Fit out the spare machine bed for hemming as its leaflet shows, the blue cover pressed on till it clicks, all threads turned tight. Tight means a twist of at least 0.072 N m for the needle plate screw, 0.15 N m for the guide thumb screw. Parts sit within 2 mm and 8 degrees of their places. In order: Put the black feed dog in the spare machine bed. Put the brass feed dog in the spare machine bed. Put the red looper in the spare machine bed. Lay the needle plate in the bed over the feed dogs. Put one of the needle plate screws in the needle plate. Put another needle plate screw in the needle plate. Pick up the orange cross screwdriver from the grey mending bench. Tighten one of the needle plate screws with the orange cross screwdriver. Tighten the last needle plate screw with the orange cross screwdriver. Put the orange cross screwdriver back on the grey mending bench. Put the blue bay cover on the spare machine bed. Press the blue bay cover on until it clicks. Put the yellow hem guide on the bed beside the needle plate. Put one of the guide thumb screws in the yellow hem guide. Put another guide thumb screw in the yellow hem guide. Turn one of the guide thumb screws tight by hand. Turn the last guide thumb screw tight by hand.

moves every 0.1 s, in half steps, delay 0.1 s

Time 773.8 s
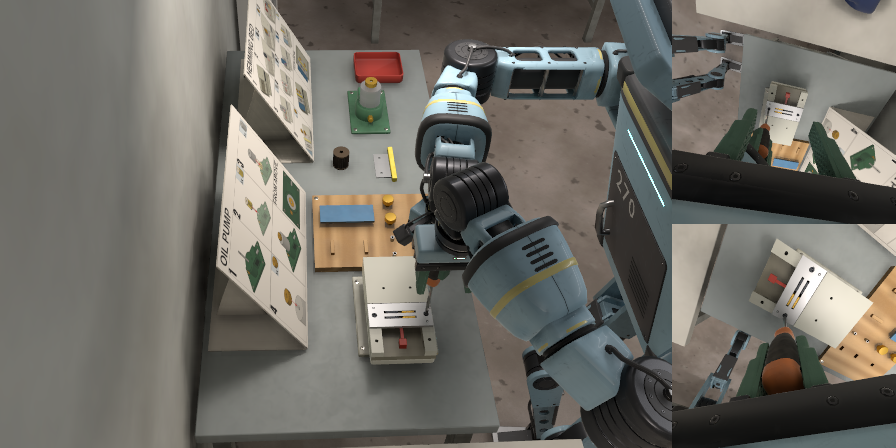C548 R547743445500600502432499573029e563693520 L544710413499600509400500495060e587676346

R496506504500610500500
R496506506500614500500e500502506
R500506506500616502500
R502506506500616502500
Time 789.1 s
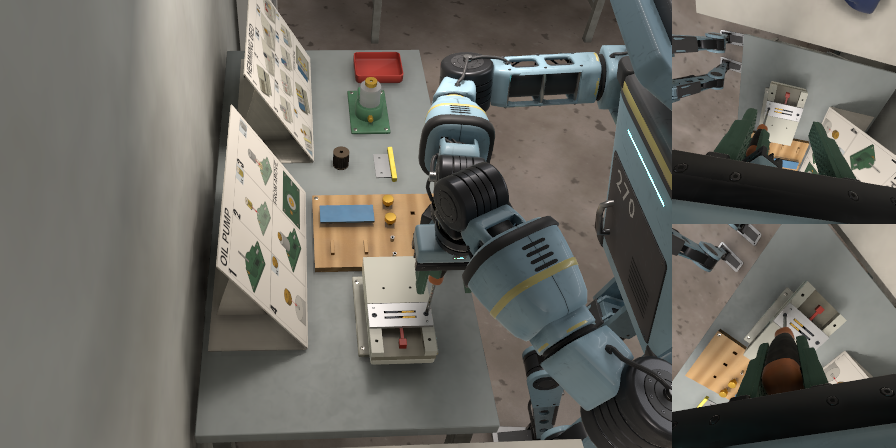C548 R550741445500600502456502410029e563699520 L544709412499600509400500495060e587676346

R496500506500388498500
R496500506500386498500
R498498506500386500500
R498500504500386500500e500490504
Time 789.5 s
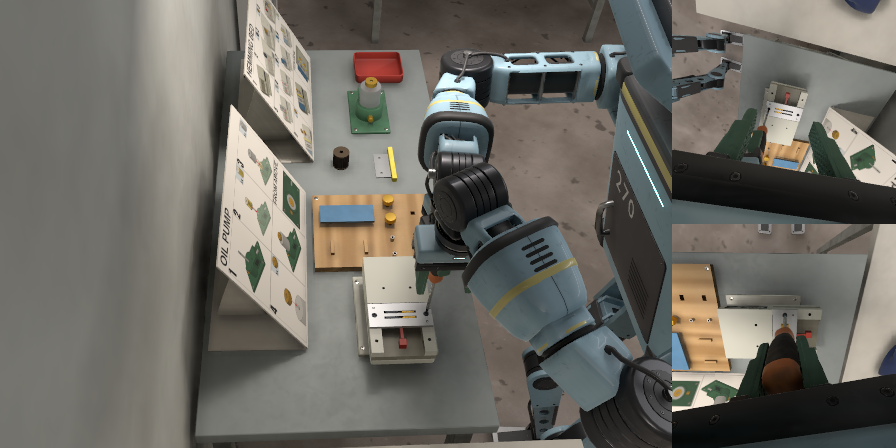C548 R550741447500600501540501408029e563698522 L544710412499600509400500495060e587676346

R496500500502386500500
R494500502500386500500
R496502502500386500500
R494500500500386500500e500494498
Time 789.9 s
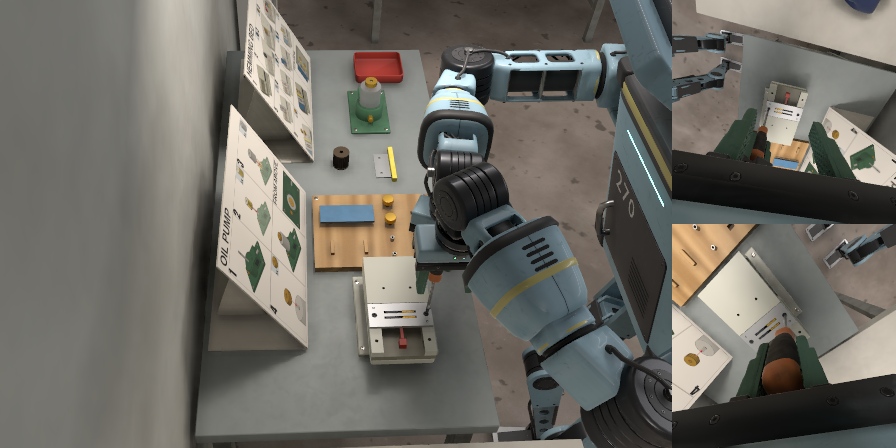C548 R549741447500600501596501471029e563697523 L544710412499600509400500495060e587676346

R494500498500386500500
R494500498500384500500
R498500494502386500500
R498500492502384500500e500490492
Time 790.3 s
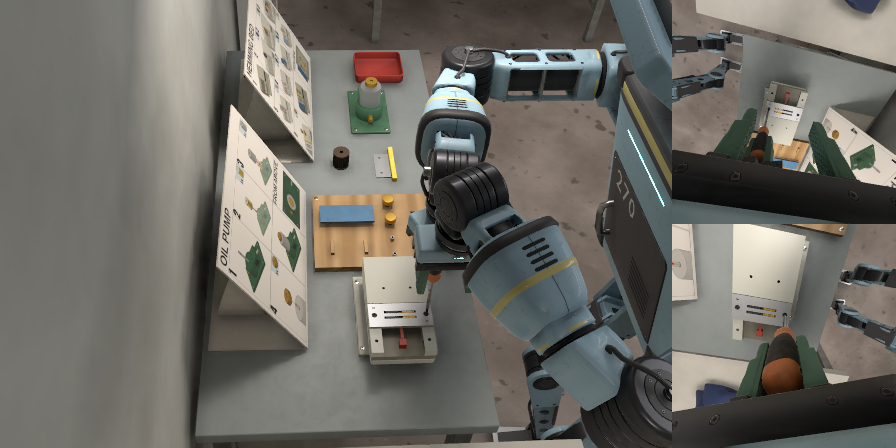C548 R548741447500600501584500554029e563696522 L544710412499600509400500495060e587676346

R498500494500384500500e500490494
R496500494500386498500
R498500494500386498500
R504500494500386500500
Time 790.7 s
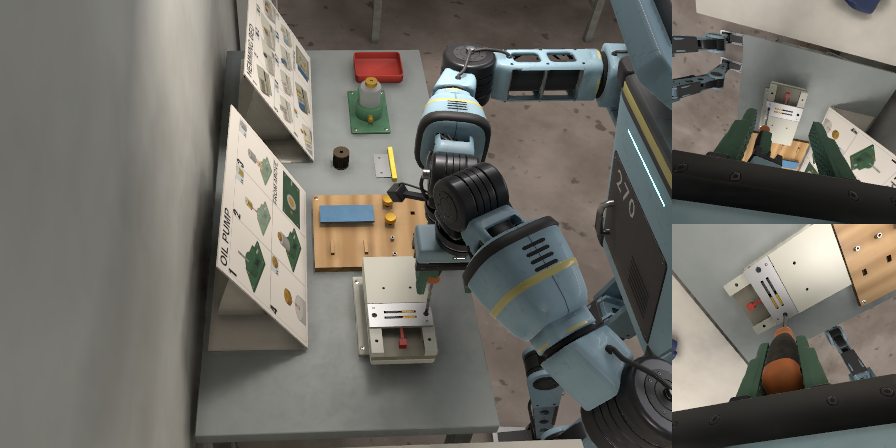C548 R547741446500600502523499597029e563695520 L544710412499600509400500495060e587676346

R504500494500386500500e498494500
R504500496500392500500
R502500498500434498500
R502496500500476500500
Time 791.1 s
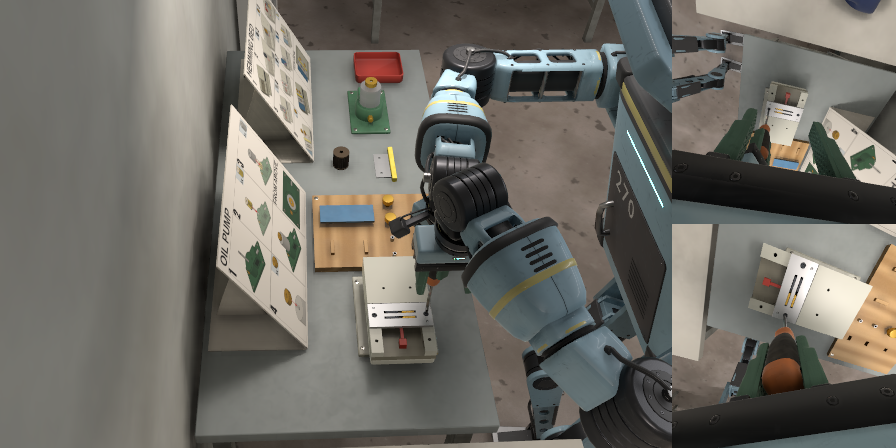C548 R548742445500600502434499575029e563694520 L544710412499600509400500495060e587677346

hold
hold
R500510500
R498518502500508500500
